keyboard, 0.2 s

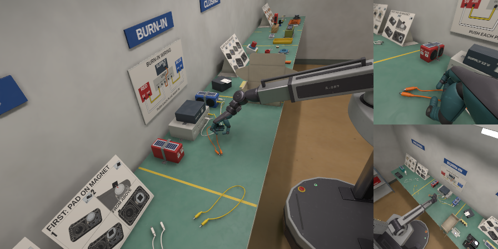R 78 731 882, -9 89 -45, -99 -2 15, 6, tips 17 30 104, 18 66 105, 6 36 87, -9 31 79, -18 32 70. Base. Camera 785, -9 58 81, 99 15 0

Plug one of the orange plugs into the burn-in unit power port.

> a5 f9 s30 q8 x1
